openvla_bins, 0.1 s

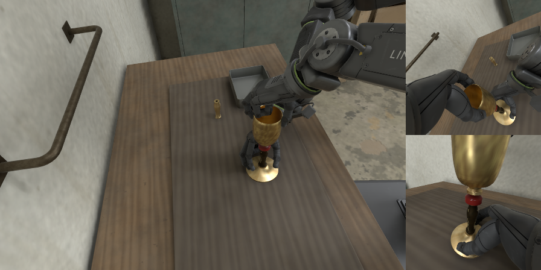R 149 73 653, 9 98 20, -99 11 -8, 48, tips 20 9 105, 20 66 105, 9 73 104, -8 34 51, -18 33 47. L 134 -37 529, 11 67 74, 84 33 -43, 49, tips 12 -9 104, 20 -70 105, 5 -72 105, -8 -34 49, -18 -33 44. Camera 1316, -10 -66 -74

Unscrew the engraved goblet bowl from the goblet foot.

128 128 128 128 128 128 105 128 128 128 128 128 128 128 128 128 128 128 128 128 128 128 128 128 128 125 100 96 108 129 129 128 128 128 128 128 127 128 128 128 128 128 128 128
